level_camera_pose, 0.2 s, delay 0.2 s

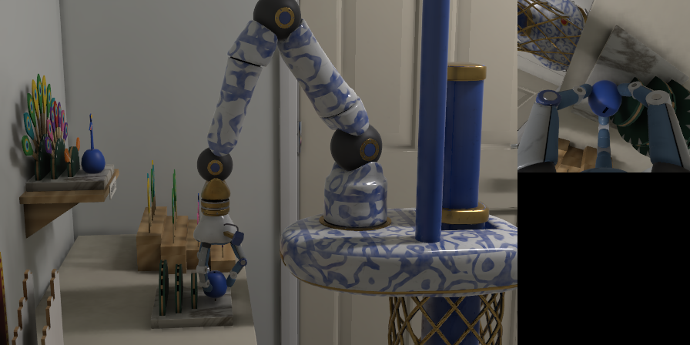R -97 551 1537, -1 100 -1, -100 -1 -6, 44, tips 0 -27 146, 26 16 146, -27 16 146. Base. Camera 1394, 0 20 98, 100 1 0
R476638634499600499400499494044t500500500i500500500m500500500 B500500500

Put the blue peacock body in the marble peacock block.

R476641634499600499400499494029t500532482i461477472m539475472
